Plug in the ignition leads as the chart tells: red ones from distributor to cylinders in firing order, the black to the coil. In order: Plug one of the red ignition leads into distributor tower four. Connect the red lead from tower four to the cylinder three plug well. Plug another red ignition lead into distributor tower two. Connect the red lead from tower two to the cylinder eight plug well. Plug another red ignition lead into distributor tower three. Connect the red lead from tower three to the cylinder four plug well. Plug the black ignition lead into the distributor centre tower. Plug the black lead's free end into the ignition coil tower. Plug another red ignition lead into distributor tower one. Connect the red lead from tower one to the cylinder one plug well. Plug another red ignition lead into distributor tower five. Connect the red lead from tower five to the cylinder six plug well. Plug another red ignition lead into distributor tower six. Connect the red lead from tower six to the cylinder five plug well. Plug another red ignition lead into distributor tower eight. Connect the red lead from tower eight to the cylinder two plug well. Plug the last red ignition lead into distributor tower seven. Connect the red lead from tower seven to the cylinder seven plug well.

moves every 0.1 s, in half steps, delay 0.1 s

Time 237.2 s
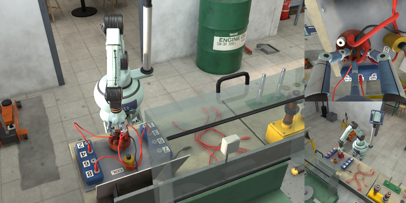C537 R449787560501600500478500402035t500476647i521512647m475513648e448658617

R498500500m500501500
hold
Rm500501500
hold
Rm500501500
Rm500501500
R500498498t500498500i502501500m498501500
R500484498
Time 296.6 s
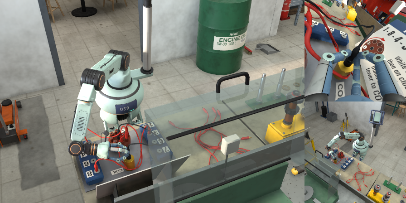C537 R462788523598521505505500400010t500481647i508507643m496507643e420714579

R500502500498500506500t500495500i513505504m483506504
R502498500498500510500t500496500i508503502m490503502
R502496500499500516500t500499500i503501500
R502496500499500522500m498499500
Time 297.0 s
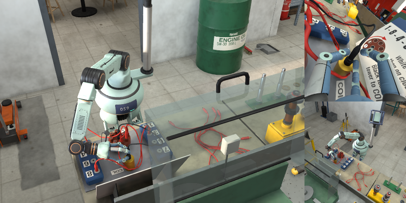C537 R462788522597525505505500400032t500476647i521512647m480513647e421712579

R502494502499500528500m500499500
R502494502500500534500
R504494502498500536500
R506494502498500538500
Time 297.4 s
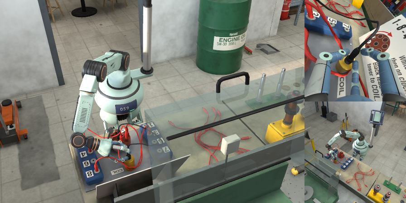C537 R462788523590544504505500400033t500476647i521512647m479513647e424702582

R504494500498500538500
R504494500498500536500
R504494502500500536500
R506494502500500536500
